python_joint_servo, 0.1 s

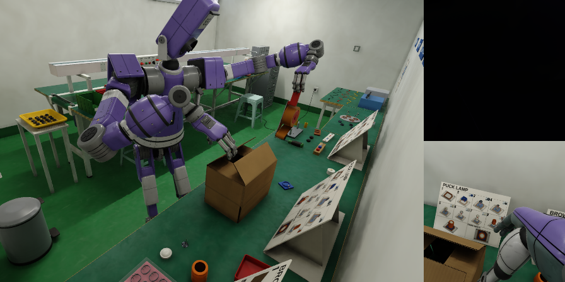R joints 79 33 -49 123 57 -82 64, 451 12 1129, -8 42 -90, 96 29 5, 90, tips 15 -6 124, 21 99 126, 4 99 125, -13 99 122. L joints 32 99 8 55 134 -115 -93, 297 562 1240, 15 -10 -98, -25 96 -13, 16, tips 15 -27 124, 24 -58 125, 4 -58 125, -12 -48 120. Torso joints 487. Base. Camera 1018 -435 1522, -72 51 -46, 54 84 8
right.servo_j([1.387, 0.584, -0.847, 2.142, 1.001, -1.432, 1.112])
right.gripper.move(0.090)
right.move_thumb(0.015, -0.006, 0.124)
right.move_index(0.021, 0.099, 0.126)
right.move_middle(0.004, 0.099, 0.125)
right.move_ring(-0.013, 0.099, 0.122)
left.servo_j([0.559, 1.722, 0.133, 0.952, 2.337, -2.016, -1.624])
left.gripper.move(0.016)
left.move_thumb(0.015, -0.027, 0.124)
left.move_index(0.024, -0.058, 0.125)
left.move_middle(0.004, -0.058, 0.125)
left.move_ring(-0.012, -0.048, 0.120)
torso.move(0.487)
base.move(0.000, 0.000, 0.000)

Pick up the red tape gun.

right.servo_j([1.382, 0.593, -0.842, 2.142, 1.007, -1.425, 1.105])
right.move_thumb(0.015, -0.006, 0.125)
right.move_middle(0.004, 0.100, 0.125)
right.move_ring(-0.012, 0.100, 0.121)
left.servo_j([0.580, 1.719, 0.129, 0.971, 2.331, -2.014, -1.604])
left.gripper.move(0.001)
left.move_thumb(0.020, -0.059, 0.112)
left.move_index(0.020, -0.039, 0.117)
left.move_middle(0.005, -0.047, 0.120)
left.move_ring(-0.012, -0.049, 0.120)
base.move(0.003, -0.009, 0.002)
